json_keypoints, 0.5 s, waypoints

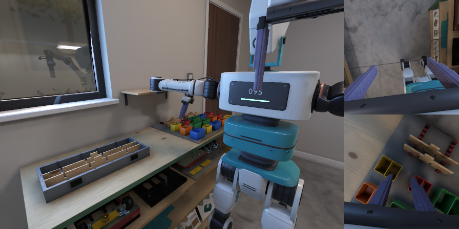R -99 -567 113, 12 -30 -95, -93 -37 0, 46. L 414 150 413, 0 0 -100, 0 -100 0, 128. Base. Camera 793 185 443, -70 -67 -26, -69 73 -2
{"right": {"points": [-113.4, -531.4, 227.1, -68.0, -554.7, 113.5, -129.7, -579.3, 113.3]}, "left": {"points": [414.3, 150.3, 533.1, 414.3, 76.2, 413.2, 414.1, 224.2, 413.0]}, "base": [0.0, 0.0, 0.000]}

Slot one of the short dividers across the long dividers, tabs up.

{"right": {"points": [-292.2, -577.0, 224.0, -254.7, -612.4, 110.7, -320.6, -620.1, 110.7]}, "left": {"points": [414.3, 150.2, 533.0, 414.4, 76.2, 413.0, 414.3, 224.2, 413.0]}, "base": [-0.1, 0.0, 0.000]}
